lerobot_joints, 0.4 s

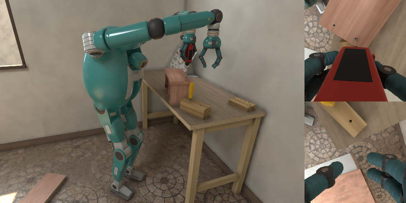R joints 113 14 -76 34 101 -98 22, 564 38 1095, 2 1 -100, 93 37 2, 30, tips 0 -24 146, 12 23 147, -12 23 147. L joints 110 72 -82 111 -66 89 119, 402 193 1093, -2 -3 -100, 54 84 -4, 35, tips 0 25 144, 12 -27 146, -12 -26 146. Torso joints 484. Base. Camera 713 -1000 1325, -39 83 -41, 90 43 1
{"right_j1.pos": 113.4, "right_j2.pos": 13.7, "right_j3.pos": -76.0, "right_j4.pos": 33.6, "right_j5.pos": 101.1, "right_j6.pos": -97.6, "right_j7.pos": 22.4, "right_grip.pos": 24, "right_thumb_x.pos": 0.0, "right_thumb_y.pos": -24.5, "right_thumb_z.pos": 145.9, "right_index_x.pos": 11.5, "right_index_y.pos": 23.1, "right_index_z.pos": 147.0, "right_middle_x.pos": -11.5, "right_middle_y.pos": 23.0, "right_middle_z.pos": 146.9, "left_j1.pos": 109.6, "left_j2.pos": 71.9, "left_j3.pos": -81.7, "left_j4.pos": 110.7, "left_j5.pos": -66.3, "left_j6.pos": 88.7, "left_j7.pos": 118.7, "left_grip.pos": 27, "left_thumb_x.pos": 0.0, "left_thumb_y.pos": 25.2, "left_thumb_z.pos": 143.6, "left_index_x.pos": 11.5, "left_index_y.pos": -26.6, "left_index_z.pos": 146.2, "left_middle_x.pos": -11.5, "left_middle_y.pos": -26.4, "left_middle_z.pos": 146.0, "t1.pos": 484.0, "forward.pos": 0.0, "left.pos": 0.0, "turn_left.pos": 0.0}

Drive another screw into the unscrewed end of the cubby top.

{"right_j1.pos": 113.4, "right_j2.pos": 13.5, "right_j3.pos": -76.0, "right_j4.pos": 33.2, "right_j5.pos": 101.1, "right_j6.pos": -97.6, "right_j7.pos": 22.2, "right_grip.pos": 24, "right_thumb_x.pos": 0.0, "right_thumb_y.pos": -25.1, "right_thumb_z.pos": 145.4, "right_index_x.pos": 11.5, "right_index_y.pos": 23.8, "right_index_z.pos": 146.3, "right_middle_x.pos": -11.5, "right_middle_y.pos": 23.8, "right_middle_z.pos": 146.2, "left_j1.pos": 109.2, "left_j2.pos": 71.9, "left_j3.pos": -81.8, "left_j4.pos": 110.9, "left_j5.pos": -66.8, "left_j6.pos": 88.2, "left_j7.pos": 118.7, "left_grip.pos": 16, "left_thumb_x.pos": 0.0, "left_thumb_y.pos": -19.0, "left_thumb_z.pos": 117.1, "left_index_x.pos": 11.5, "left_index_y.pos": 12.2, "left_index_z.pos": 128.8, "left_middle_x.pos": -11.5, "left_middle_y.pos": 12.3, "left_middle_z.pos": 128.7, "t1.pos": 484.1, "forward.pos": 0.2, "left.pos": 0.0, "turn_left.pos": 0.0}
